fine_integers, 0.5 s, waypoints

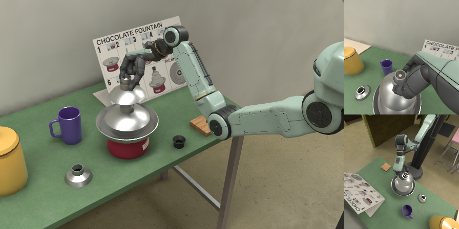R 789 115 312, -5 48 -88, 100 0 -5, 25, tips 24 26 149, 20 86 150, 8 55 76, -14 52 68. Camera -256 853 1128, 59 -54 -60, -65 -76 5
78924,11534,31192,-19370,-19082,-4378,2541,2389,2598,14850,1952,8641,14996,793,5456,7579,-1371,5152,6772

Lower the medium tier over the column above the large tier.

78897,11394,31449,-19512,-19581,-5073,1054,2388,6599,13450,2656,4620,13499,795,5372,7633,-1366,5068,6820
